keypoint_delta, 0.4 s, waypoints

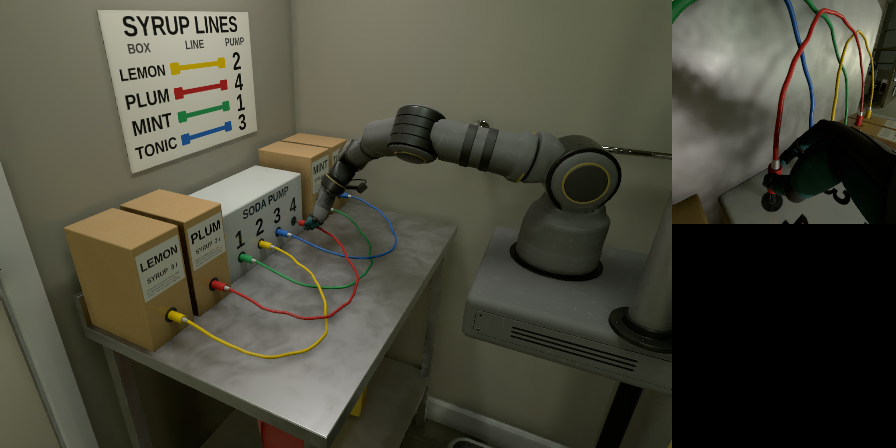R -74 486 1018, -55 69 47, -23 42 -88, 4, tips 15 26 104, 13 49 106, 5 38 53. Base. Camera 539, 0 43 90, 100 0 0

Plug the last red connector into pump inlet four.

R495499501502499505500503497t500499500i500501500m500500500 B500500500
